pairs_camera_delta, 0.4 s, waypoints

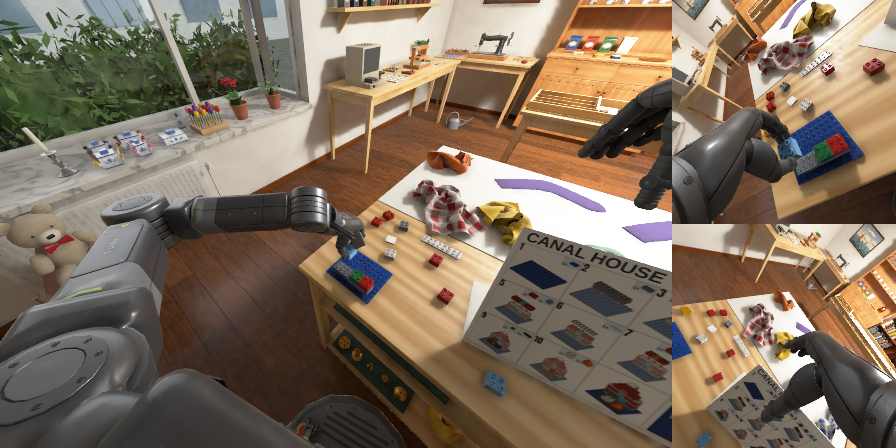R 358 -68 286, 2 71 70, 25 -68 69, 96, tips 15 -12 123, 21 106 124, 4 106 125, -13 107 122, -28 104 102. L 34 65 593, 2 71 70, -66 53 -52, 25, tips 16 -27 124, 24 -67 125, 7 -67 125, -11 -43 56, -22 -42 51. Base. Head 25 42. Camera 594, -2 -71 -70

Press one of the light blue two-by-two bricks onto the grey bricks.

R: position x=+1 y=-1 z=+0 | L: position x=+1 y=+40 z=+34 rotation rx=+0.3 ry=+0.7 rz=+0.9 grip=-15 thumb thumb_x=+3 thumb_y=-34 thumb_z=-14 index index_x=-3 index_y=+17 index_z=-5 middle middle_x=-2 middle_y=+19 middle_z=-8 ring ring_x=+0 ring_y=+0 ring_z=+0 little little_x=+1 little_y=+0 little_z=+0 | base forward=+0 left=+0 turn_left=+0.0
